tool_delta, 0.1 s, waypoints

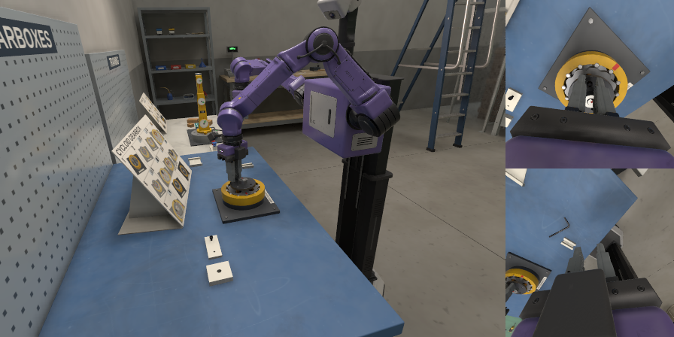R -53 312 1280, 0 100 0, 47 0 88, 26. L -77 421 878, 0 100 0, 71 0 70, 17. Base. Camera 514, -1 41 91, 100 3 0

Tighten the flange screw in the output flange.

R500499500500500500500 L500500500500500500483 B500500499
